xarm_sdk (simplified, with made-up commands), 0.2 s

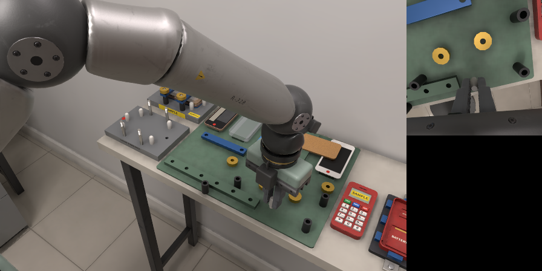R 513 -337 895, 0 0 -100, -17 -99 0, 11. Base. Camera 98 -479 1439, 60 45 -66, 57 -82 -4
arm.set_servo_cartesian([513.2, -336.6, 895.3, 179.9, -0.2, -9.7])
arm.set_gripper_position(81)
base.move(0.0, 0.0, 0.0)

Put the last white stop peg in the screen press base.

arm.set_servo_cartesian([517.4, -311.6, 924.3, 180.0, -0.1, -9.6])
arm.set_gripper_position(3)
base.move(-0.2, -0.1, 0.0)
